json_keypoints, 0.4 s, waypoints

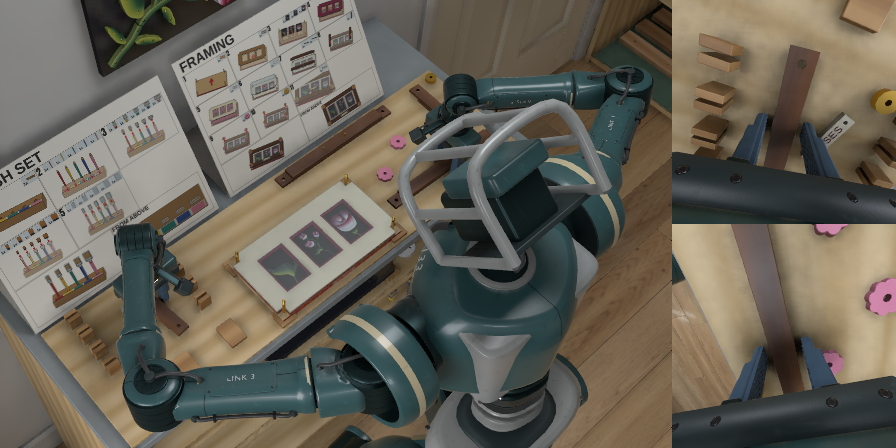R 374 -311 23, 0 0 -100, 100 -2 0, 40. L 500 329 25, 1 -1 -100, -10 99 -1, 40. Base. Camera -326 693 1588, 39 -39 -83, -67 -74 3
{"right": {"points": [374.5, -310.7, 143.4, 344.3, -310.2, 23.5, 404.5, -311.2, 23.4]}, "left": {"points": [499.3, 329.9, 144.9, 496.8, 358.8, 24.7, 503.0, 299.4, 25.1]}, "base": [0.0, 0.0, 0.000]}

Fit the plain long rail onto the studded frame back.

{"right": {"points": [373.4, -310.7, 143.6, 357.5, -310.5, 23.5, 390.7, -311.0, 23.7]}, "left": {"points": [499.2, 329.9, 145.0, 498.1, 345.5, 24.9, 501.5, 312.9, 25.1]}, "base": [0.0, 0.1, 0.000]}
